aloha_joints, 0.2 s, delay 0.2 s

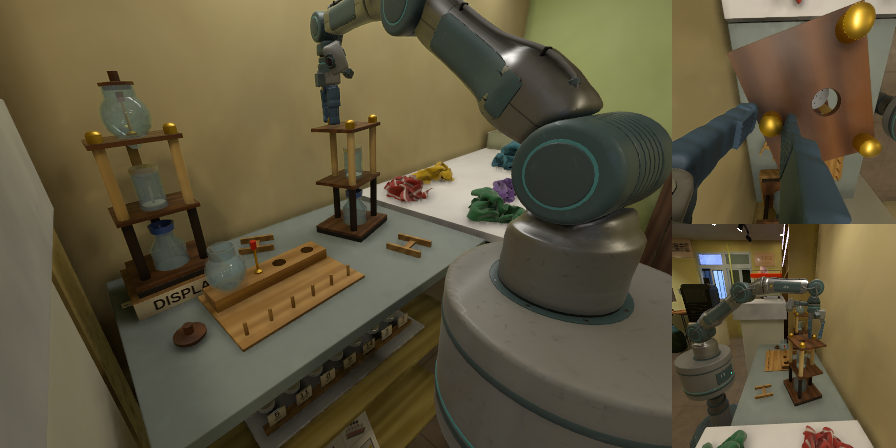R joints -9 48 44 -1 88 -85, 729 102 355, -1 -1 -100, -100 -6 1, 34. Torso joints 197. Base. Camera -227 411 453, 87 -27 -41, -32 -95 -6
[-0.149, 0.842, 0.772, -0.011, 1.537, -1.477, 0.37, 0.197, 0.000, 0.000, 0.000]

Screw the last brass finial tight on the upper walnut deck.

[-0.131, 0.866, 0.728, -0.013, 1.558, -2.394, 0.37, 0.197, 0.000, 0.000, 0.000]
